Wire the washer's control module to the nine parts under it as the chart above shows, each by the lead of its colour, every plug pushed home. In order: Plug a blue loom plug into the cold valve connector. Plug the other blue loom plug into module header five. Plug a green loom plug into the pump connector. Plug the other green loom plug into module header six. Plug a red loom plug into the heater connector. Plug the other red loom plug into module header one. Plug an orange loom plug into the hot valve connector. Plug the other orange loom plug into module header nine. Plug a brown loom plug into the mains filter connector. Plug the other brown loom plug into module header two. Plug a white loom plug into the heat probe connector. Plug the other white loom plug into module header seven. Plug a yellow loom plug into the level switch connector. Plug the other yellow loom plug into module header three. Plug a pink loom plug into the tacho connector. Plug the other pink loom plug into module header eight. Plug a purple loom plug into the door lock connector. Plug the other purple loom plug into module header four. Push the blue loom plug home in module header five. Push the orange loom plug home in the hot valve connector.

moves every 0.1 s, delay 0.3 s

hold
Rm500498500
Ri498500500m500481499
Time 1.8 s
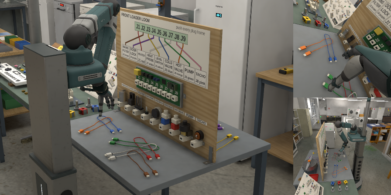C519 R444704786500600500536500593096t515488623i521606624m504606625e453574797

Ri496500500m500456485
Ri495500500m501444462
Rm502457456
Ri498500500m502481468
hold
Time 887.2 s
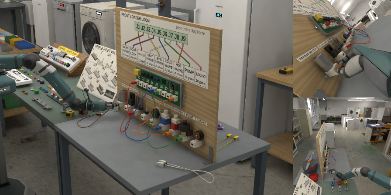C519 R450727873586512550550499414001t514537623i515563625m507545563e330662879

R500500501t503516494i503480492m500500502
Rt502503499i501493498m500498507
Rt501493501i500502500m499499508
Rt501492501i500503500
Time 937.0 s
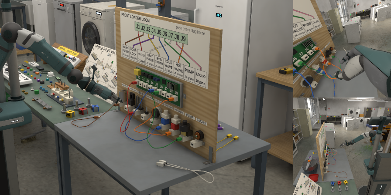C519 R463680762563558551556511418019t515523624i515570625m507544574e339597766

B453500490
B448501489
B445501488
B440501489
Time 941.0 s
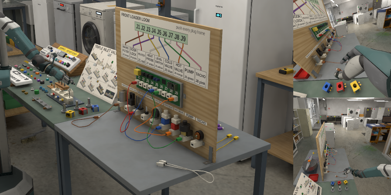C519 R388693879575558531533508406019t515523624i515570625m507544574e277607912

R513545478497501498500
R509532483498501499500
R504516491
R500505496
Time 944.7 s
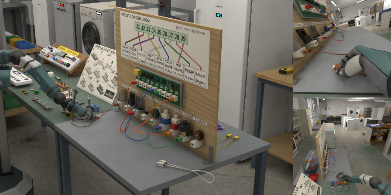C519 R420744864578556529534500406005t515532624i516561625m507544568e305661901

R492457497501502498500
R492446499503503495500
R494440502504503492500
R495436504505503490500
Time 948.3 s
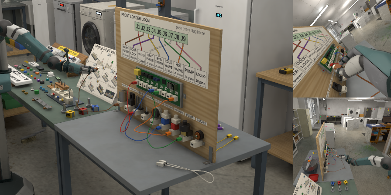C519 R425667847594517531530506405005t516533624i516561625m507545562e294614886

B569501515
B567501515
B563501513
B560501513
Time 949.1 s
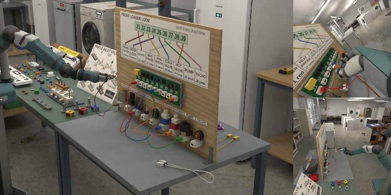C519 R449667813591517538538506408005t516533624i516561625m507545562e317614839

B521500505
B511500503
hold
hold
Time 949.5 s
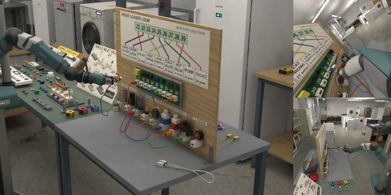C519 R458667802590517541540507409005t516533624i516561625m507545562e324614824

hold
hold
hold
hold
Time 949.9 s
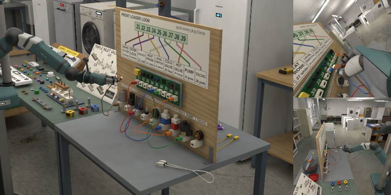C519 R459667801590517541541506409005t516533624i516561625m507545562e326614822

hold
R506508510497498504500
R513517521495495508500
R519525533492493512500
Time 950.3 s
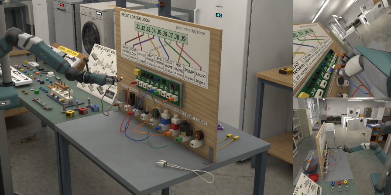C519 R459667801590517541541506409005t516533624i516561625m507545562e326614822

R524529539490491514500
R529526539491491512500
R532519537494492508500
R527509526497495504500
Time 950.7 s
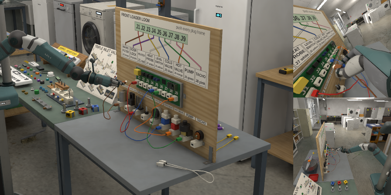C519 R464674809584530545546505411005t516533624i516561625m507545562e329618825

R518502515499497501500
R508498507
R502499502
R500499499500500500500
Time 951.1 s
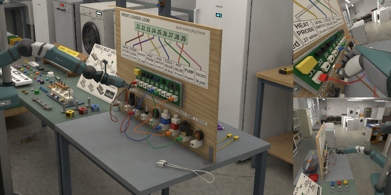C519 R477683824574545551555503417005t516533624i516561625m507545562e338630829

hold
hold
hold
R500500500
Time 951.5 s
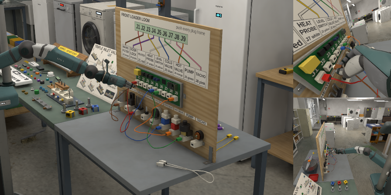C519 R479683826573545551556503417005t516533624i516561625m507545562e340633829

hold
R501500501
R503500503499499499500
R505500504498499499500
R506500504
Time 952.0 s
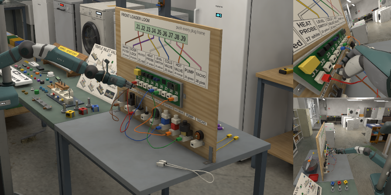C519 R479683826573545551556503417005t516533624i516561625m507545562e340633829

R506499504500499500500
R505500503
R503500503502500497500
R502498502506502492500
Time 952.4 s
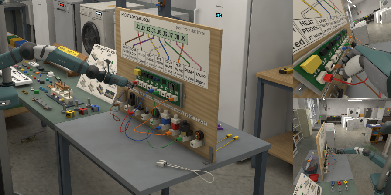C519 R481683827573545552557501418005t516533624i516561625m507545562e341635830

R501498502509503489500
R501500501510503488500
R500501501510502487500
R500502500510502487500
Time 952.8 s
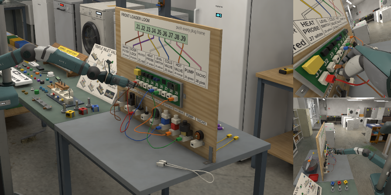C519 R482682828575539553557502418005t515533624i515561625m507545562e342637830

R501502501508501490500
hold
R501500501
hold
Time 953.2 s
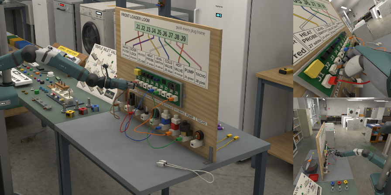C519 R483682828583517554554503416005t515533624i515561625m507545562e343640830

hold
hold
hold
hold
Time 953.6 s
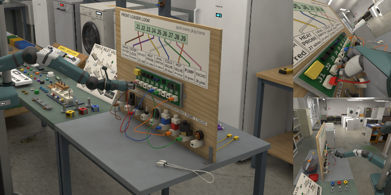C519 R483682828583512554554504416005t515533624i516561625m507545562e344641830

hold
hold
hold
hold
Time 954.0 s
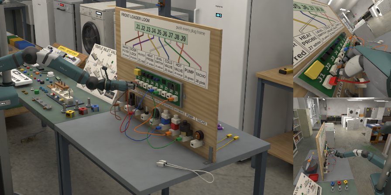C519 R483682828583512554554504416005t515533624i516561625m507545562e344641830

hold
hold
hold
hold
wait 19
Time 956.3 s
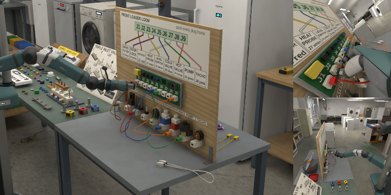C519 R483682828583512554554504416005t515533624i516561625m507545562e344641830

hold
hold
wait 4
Rt502518494i503482493
R501499501t502520493i503480492
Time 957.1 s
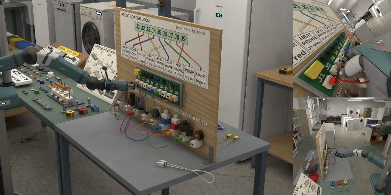C519 R483682828583512554554504416005t515533624i515561625m507545562e344641830

hold
R502500502i504480492
hold
R502500503
R503499503
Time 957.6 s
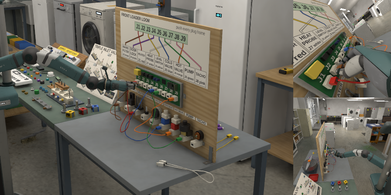C519 R483682828583512554554504416004t515533624i515560625m507545562e344641830

R503499503
R503499503
hold
hold
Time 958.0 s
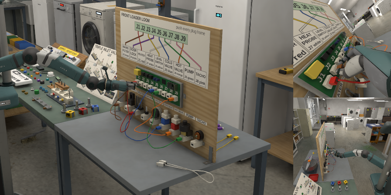C519 R483682828583512554554504416004t514533624i518560625m507545562e344642830

R503500503499500499500t503522492i502478491
R503500503497499498500
R503500503497499498500
R503500504497499498500
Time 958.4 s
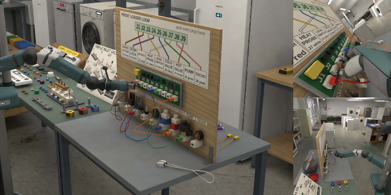C519 R484682828583512554554504416004t514533624i518560625m507545562e344642830

R504500504
hold
hold
hold
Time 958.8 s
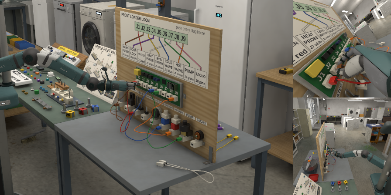C519 R484682829583512554554499416004t514534624i521560625m507545562e344643830

R503500503500500500500t503520493i498480492
R503500503501500501500t503518494i498482493
R502500502502500501500t503517495i500483494
R501501501502500501500t503516495i503483494
R500501500501500501500i502484494
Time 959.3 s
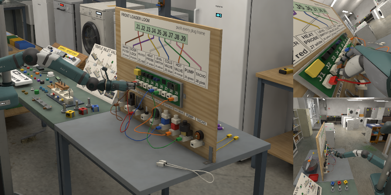C519 R484682829583512554554499416004t514534624i519560625m507545562e344643830

R499500500501500502500t502515495
hold
Ri503485495
hold
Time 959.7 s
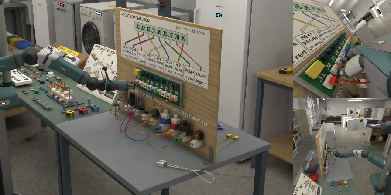C519 R483682829583511554554502416004t514533624i516561625m507545562e344642830

hold
R495500498500500500500
R490500494500501500500
R483498490
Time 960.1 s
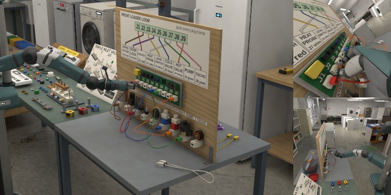C519 R483682829583512554554504416005t514533624i516561625m507545562e344641830

R475497489500502500500
R465498490
R459501494499501500500
R458508505498500501500
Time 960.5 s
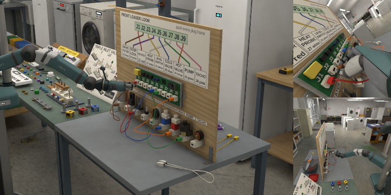C519 R480682827584512553553504415005t514533624i517561625m507545562e342637830

R460515515497498502500
R462519521497497502500
R462520522497497502500
R462520522496496502500
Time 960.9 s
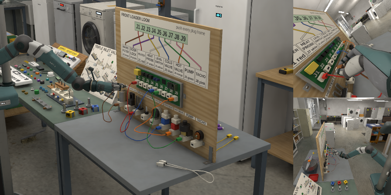C519 R463683824585513552552503414005t514533624i517561625m507545562e334624829

R461520521496496502500
R461520521497496502500
R461521520497496502500
R462521519496496502500
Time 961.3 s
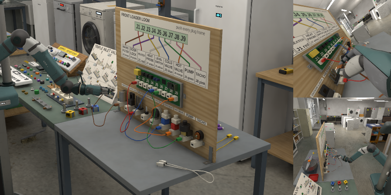C519 R446692833582518554555500417005t514533624i517561625m507545562e330618832

R462523519496496503500
R466526519497496503500
R470530520497496503500
R474534521497495504500
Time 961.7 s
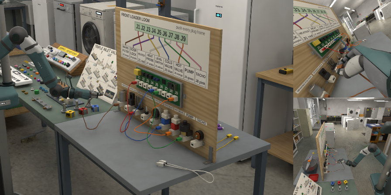C519 R431699840579523557559498419004t514533624i517561625m507545562e328615835

R476535521497495505500
R477535522497495506500
R478536521497495505500
R479538518498495504500
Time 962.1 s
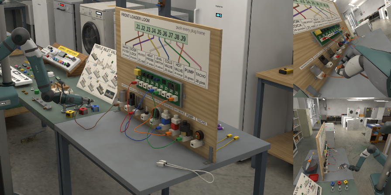C519 R417712848574530560564497423005t514533624i517561625m507545562e330618838

R481538514498496504500
R485534509
R490527503
R494519500
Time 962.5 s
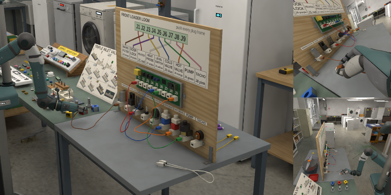C519 R407728857567538564569499428005t514533624i517561625m507545562e336626842

R496512500
R498506500
R499502500
hold
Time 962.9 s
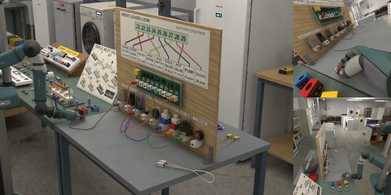C519 R401742860564540565571500430005t514533624i517561625m507545562e341636844

hold
hold
hold
R500501500
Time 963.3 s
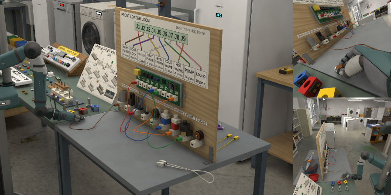C519 R400744860564540565571500430005t515533624i517561626m507545562e342637844

R500502500t501511497i501488496
Rt500504499i500496499
Rt500499500i500501500
Rt500497500i500503500
hold
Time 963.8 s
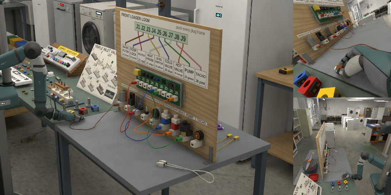C519 R400744860564540565571500430005t515533624i517561626m507545562e342638845

hold
R500500500m500500501
R499500499m500499505
R499501498i499500500m499499506
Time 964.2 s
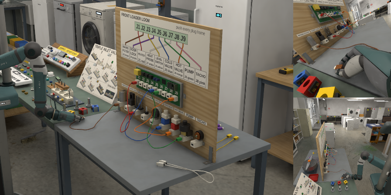C519 R400744860564540565571500430009t515530624i517563626m507545562e342638845

R498501498m499500506
R498500498m500500503
Rm500500502
Rm500500502
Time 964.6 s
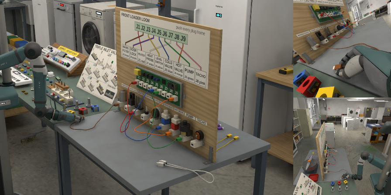C519 R400744860564540565571500430009t515530624i516564626m507544565e342638844

Rm500500502
Rm500500502
hold
Rm500500502
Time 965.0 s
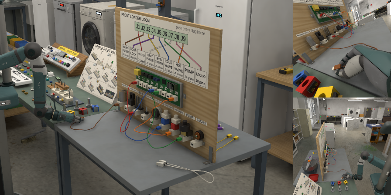C519 R400744859565540565571500430009t516530624i516564626m506544569e342638844

hold
hold
hold
Rm500499500
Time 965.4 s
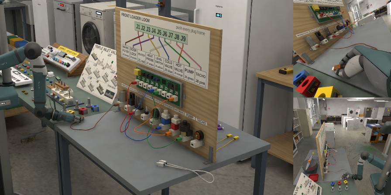C519 R400744859565540565571500430009t516530624i516564626m506544572e342638844

hold
hold
hold
R499500501
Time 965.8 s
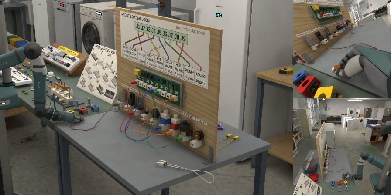C519 R400744859565540565571500430009t516530624i516564626m507544573e342638844

hold
hold
R500500500
Rt499502500i500497500m500501502
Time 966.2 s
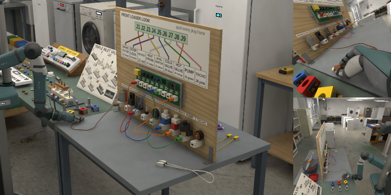C519 R399744859564540565571500430009t516530624i516564626m507543572e342638844

Rt499504500i500495500
Ri500494500
Rt499502499i500496499
Rt500507498i501491497m500500499
Rt500512497i502488496m500500497
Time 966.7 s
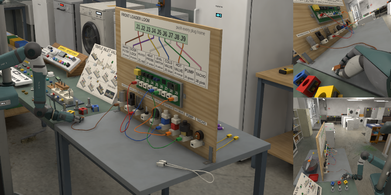C519 R399744859564540565571500430008t516531624i516563626m507544574e342638844

Rt500511498
Rt500507499i501494499m500500497
Rm500500497
Rm500500497
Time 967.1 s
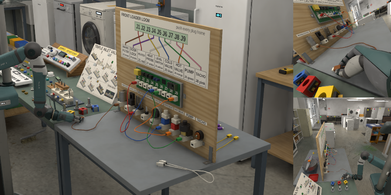C519 R399744859564540565571500430006t516531624i516560625m507544573e342638844

Ri501493498m500500497
Rt500507498i501492498
Rt500509497i501491497m500500497
R500499500i501490497
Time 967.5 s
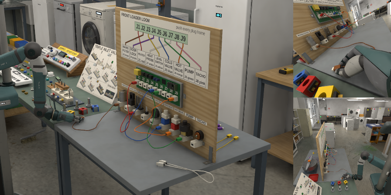C519 R399744859564540565571500430006t516531625i516561626m507544569e342638844

Rm500500497
Rt500510498
hold
hold
hold
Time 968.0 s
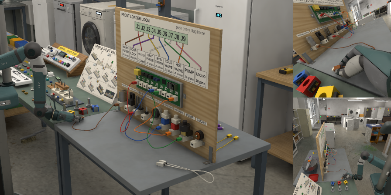C519 R399744859564540565571500430006t516531625i515560626m507544566e342638844

R503498496500501502500
R506497491500502503500
R507497488500503503500
R507499488500503503500
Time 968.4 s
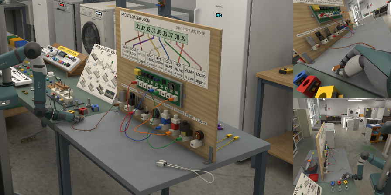C519 R399744859564540565571500430006t515531625i515560626m507544564e342638844

R506501490
R504502492499502501500
R502502495
Rt501508498i501494498
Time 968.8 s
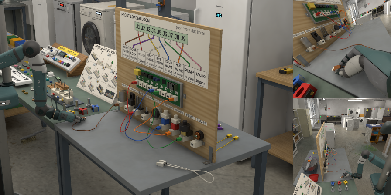C519 R402743856565543563569503428006t515531625i515560626m507544564e341635842

Rt500503499i500498499
Rt500499500i500501500
Rt500497500i500503500
Rt500495500i499505500
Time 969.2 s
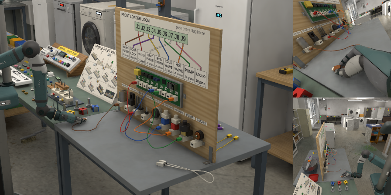C519 R403744853565544562567503426006t515531625i515560626m507544564e341635840

Rt500494499i499508499m500499504
Rt500497499i500508499m500500504
Ri500507500m500500504
Rt500501500i500505500
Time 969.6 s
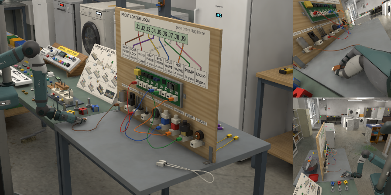C519 R403744853565544562567503426010t515528625i516562626m507544564e341635840

Rm499500506
Ri499501500
Ri499500501
Ri499499501
